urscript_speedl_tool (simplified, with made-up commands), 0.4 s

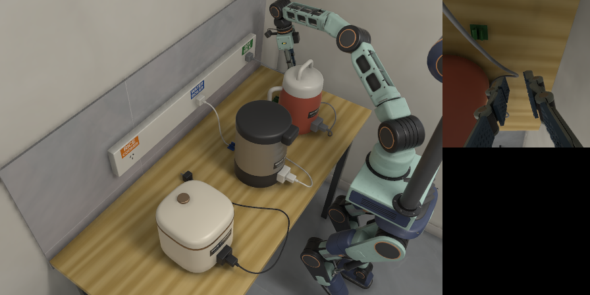R 314 1132 1533, 27 96 -12, 29 3 96, 26. Base. Camera 1273, 0 73 69, 100 -1 0

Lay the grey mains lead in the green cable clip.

speedl(in_tool([0.001, 0.000, 0.012, -0.01, 0.04, -0.03]), a=5)
rq_move(207)
set_base([0.000, 0.000, 0.000])
